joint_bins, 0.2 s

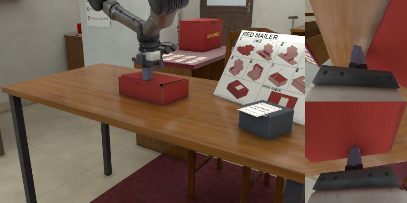R joints 8 29 -75 96 16 -70 57, 194 -113 903, -1 0 -100, 25 -97 0, 0. L joints 22 11 -85 77 -1 -72 9, 335 12 908, 39 11 -91, -89 -22 -41, 0. Torso joints 693. Base. Camera -450 -1162 1208, 51 80 -32, 84 -54 -1

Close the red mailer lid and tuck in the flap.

128 125 128 119 127 134 126 1 128 128 128 128 128 128 128 1 128 128 128 128
